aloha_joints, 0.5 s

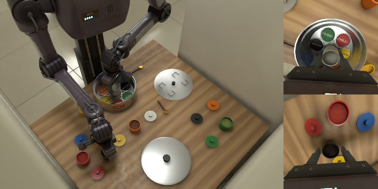R joints 1 0 -13 89 16 -90 85, 447 -159 902, -1 0 -100, -100 -4 1, 69. L joints -12 24 -63 117 2 -91 93, 174 6 928, 0 0 -100, 50 -87 0, 55. Torso joints 930. Base. Camera 907 -237 2016, -48 26 -84, 47 88 0
[-0.202, 0.427, -1.107, 2.047, 0.043, -1.580, 1.629, 0.50, 0.015, -0.005, -0.224, 1.556, 0.274, -1.579, 1.478, 0.63, 0.930, 0.000, 0.000, 0.000]

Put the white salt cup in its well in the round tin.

[-0.204, 0.418, -1.105, 1.954, 0.048, -1.492, 1.621, 0.41, 0.014, -0.012, -0.217, 1.530, 0.272, -1.550, 1.472, 0.66, 0.931, 0.000, 0.000, 0.000]
